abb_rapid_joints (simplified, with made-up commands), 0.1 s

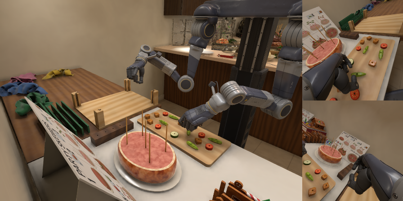R joints 21 19 36 103 56 -105 -51, 439 -330 183, 32 37 -87, 85 30 44, 5, tips 17 33 106, 18 62 108, 6 44 74, -10 40 66, -21 39 60. L joints -27 5 6 103 23 -74 -8, 393 -26 53, -18 -25 -95, -81 59 0, 14, tips 17 -27 106, 17 -68 108, 6 -44 75, -10 -40 66, -21 -39 60. Torso joints 619. Base. Camera 965 328 489, -62 -66 -43, -73 68 1
T_ROB_R: MoveAbsJ [20.9,19.3,35.7,103.3,55.9,-104.5,-50.9], v10, fine, tool0;
T_ROB_R: g_MoveTo 4.9;
T_ROB_R: Set_thumb [17.3,32.8,106.3];
T_ROB_R: Set_index [18.1,61.5,108.2];
T_ROB_R: Set_middle [5.8,43.8,74.0];
T_ROB_R: Set_ring [-9.7,40.2,65.9];
T_ROB_R: Set_little [-21.3,39.2,59.8];
T_ROB_L: MoveAbsJ [-27.1,4.6,5.6,102.6,23.4,-73.9,-8.3], v10, fine, tool0;
T_ROB_L: g_MoveTo 14.1;
T_ROB_L: Set_thumb [17.1,-26.6,106.0];
T_ROB_L: Set_index [17.3,-67.8,107.7];
T_ROB_L: Set_middle [6.2,-43.6,74.6];
T_ROB_L: Set_ring [-9.7,-40.2,65.6];
T_ROB_L: Set_little [-21.4,-39.1,59.8];
Set_torso [618.9];
Set_base [0.0,0.0,0.0];

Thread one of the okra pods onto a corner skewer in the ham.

T_ROB_R: g_MoveTo 4.8;
T_ROB_R: Set_thumb [17.4,33.0,105.9];
T_ROB_R: Set_index [18.1,61.3,108.1];
T_ROB_R: Set_middle [5.7,44.0,74.2];
T_ROB_R: Set_ring [-9.7,40.4,65.4];
T_ROB_R: Set_little [-21.1,39.3,59.8];
T_ROB_L: MoveAbsJ [-27.7,3.5,5.0,101.0,23.2,-70.9,-8.2], v80, fine, tool0;
T_ROB_L: g_MoveTo 14.0;
T_ROB_L: Set_thumb [17.1,-26.5,106.0];
T_ROB_L: Set_index [16.6,-67.4,107.8];
T_ROB_L: Set_middle [6.2,-43.7,74.7];
T_ROB_L: Set_ring [-9.7,-40.2,65.4];
T_ROB_L: Set_little [-21.2,-39.1,60.0];
Set_base [-0.2,-0.1,0.0];
